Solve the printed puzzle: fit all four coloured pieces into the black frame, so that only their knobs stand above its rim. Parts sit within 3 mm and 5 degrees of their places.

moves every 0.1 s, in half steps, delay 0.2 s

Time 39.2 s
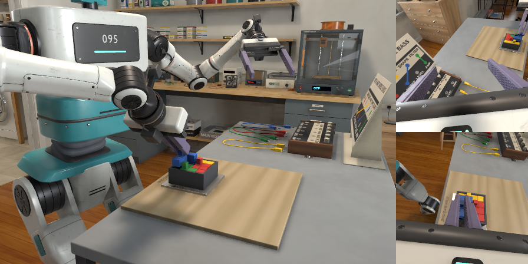C516 R490564430532565569591499459011e402504352 L560524506516556418401506485128e496534582

R500510500
R500510500
R500510500
R500510500e503498500
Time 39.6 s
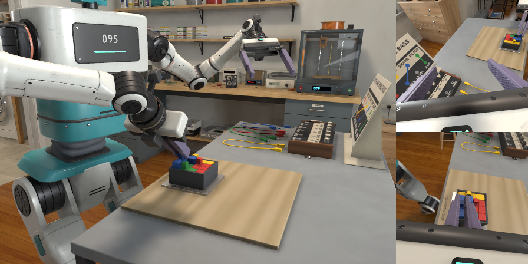C516 R490566430532565569591499459011e402505352 L560524506516556418401506485128e496534582

R500512500
R500510500
R500508500
R500504500
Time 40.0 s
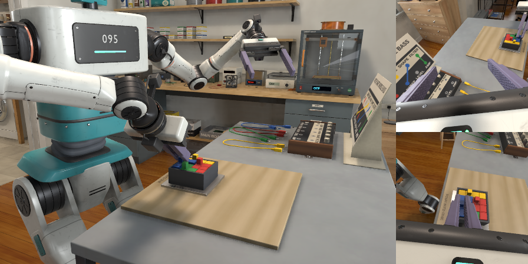C516 R490568430532565569591499459011e403506352 L560524506516556418401506485128e496534582

hold
hold
R500500500500500500510
R500500500500500500508
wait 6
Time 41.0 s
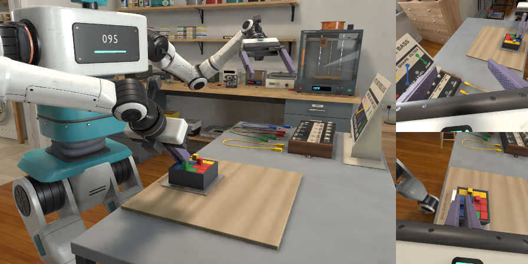C516 R490569430532565569591499459011e403506352 L560524506516556418401506485128e496534582

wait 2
R500494500500500500540
R500480500500500500540
R496460498500500500540
R489438496500500500540
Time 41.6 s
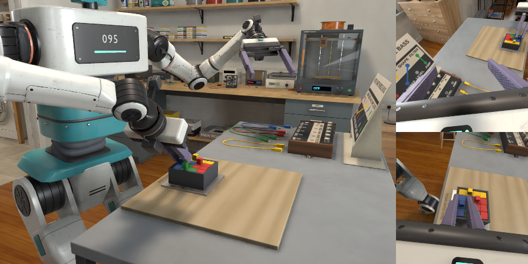C516 R490569430532565569591499459019e403506352 L560524506516556418401506485128e496534582

R475430492500500500540
R454436483501500502536
R441446478
R437454476500498500500
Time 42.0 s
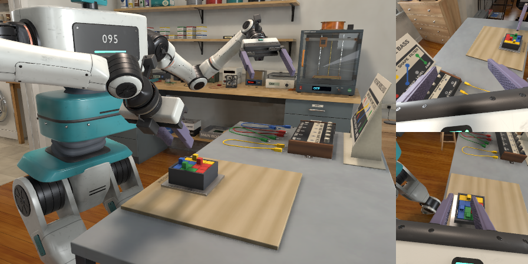C516 R487557429532565569591499458055e399501351 L560524506516556418401506485128e496534582

R445462480
R460474486e452488500
R475486492
R490494497
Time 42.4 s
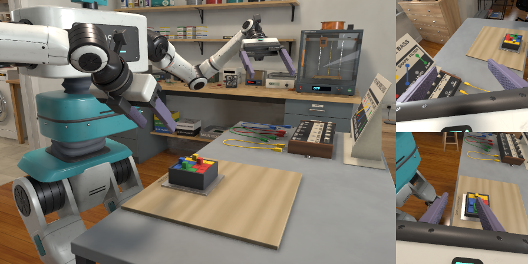C516 R475546424532565569591499458069e383497350 L560524506516556418401506485128e496534582

hold
hold
hold
hold
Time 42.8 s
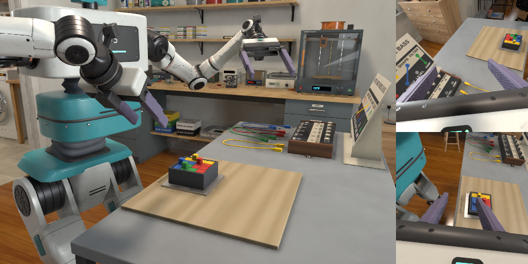C516 R471544423531565569591499459069e380496350 L560524506516556418401506485128e496534582

hold
hold
hold
hold
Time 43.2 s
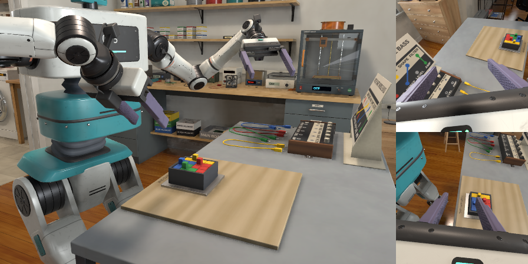C516 R471544423531565569591500459069e380496350 L560524506516556418401506485128e496534582

hold
hold
hold
hold
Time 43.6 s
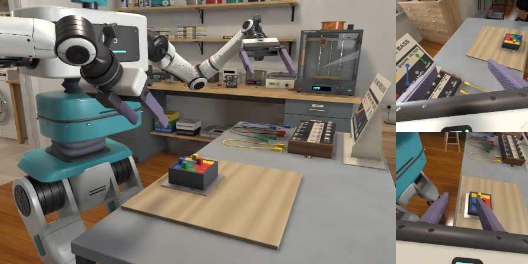C516 R471544423531565569591500459069e380496350 L560524506516556418401506485128e496534582

done
